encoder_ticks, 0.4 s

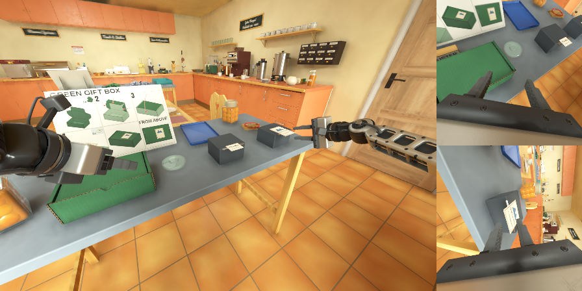R joints 75 72 -77 69 -47 30 -142, 625 -473 917, 87 31 -38, 36 12 92, 30. L joints 98 62 -81 131 -111 66 49, 460 153 973, 67 -32 -67, -43 -90 0, 70. Torso joints 282. Base. Head -12 29. Camera 129 -19 1181, 85 -19 -49, -21 -98 0
2903,2866,1174,2828,1513,2393,438,30,3164,2759,1125,3533,781,2795,2604,70,282,0,0,2048,1908,2380

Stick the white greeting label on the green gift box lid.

2892,2866,1182,2821,1525,2390,420,30,3164,2759,1125,3533,781,2796,2604,70,282,0,0,2048,1909,2380
